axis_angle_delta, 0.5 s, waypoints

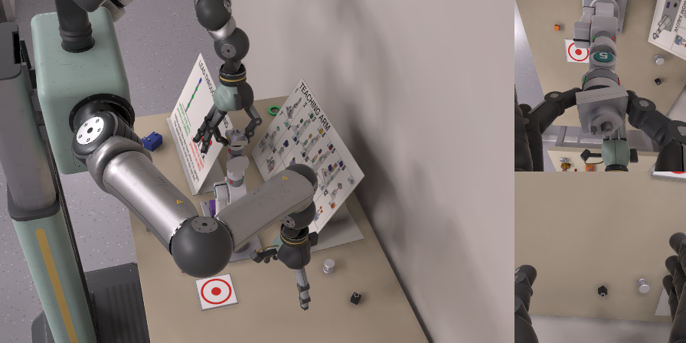R 418 -407 201, 0 1 -100, -15 99 1, 126, tips 0 -74 144, 23 72 147, 0 72 146, -23 72 147. L 367 -116 384, -2 -22 -98, 100 -4 -1, 33, tips 0 27 144, 23 -88 141, 0 -23 146, -23 -78 145. Base. Camera 63 -1231 1432, 22 67 -71, 96 -28 3

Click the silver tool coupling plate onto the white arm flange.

right position: 0.0 0.0 0.0; gripper: 12.6; thumb: 0.0 0.0 0.0; index: 0.0 0.0 0.0; middle: 0.0 0.0 0.0; ring: 0.0 0.0 0.0
left position: 0.0 0.0 0.0; rotation: 0.13 -0.96 -0.24 0.3; gripper: 3.9; thumb: 0.0 0.4 0.0; index: 0.0 -0.1 0.0; middle: 0.0 -0.3 0.0; ring: 0.0 0.0 0.0
